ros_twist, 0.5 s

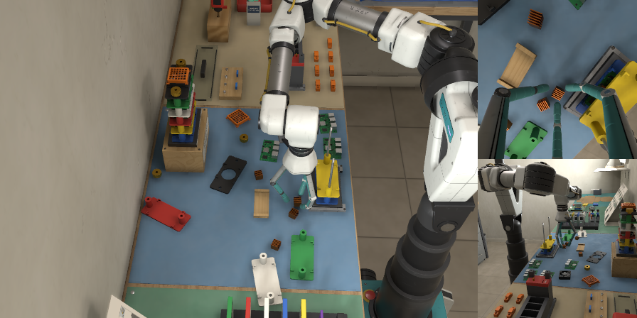R 350 -81 23, 0 0 -100, -100 -6 0, 37, tips 0 -25 199, 22 12 199, -22 12 199. Base. Camera 435 868 1283, 5 -65 -76, -100 -4 -2

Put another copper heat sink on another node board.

twist: {linear: {x: 0.000, y: -0.001, z: -0.001}, angular: {x: 0.00, y: 0.00, z: 0.00}}
gripper: {position: 0.029}
thumb: {thumb_x: 0.000, thumb_y: 0.008, thumb_z: 0.000}
index: {index_x: -0.007, index_y: -0.005, index_z: 0.000}
middle: {middle_x: 0.008, middle_y: -0.004, middle_z: 0.000}
cmd_vel: {linear: {x: 0.000, y: 0.000}, angular: {z: 0.000}}
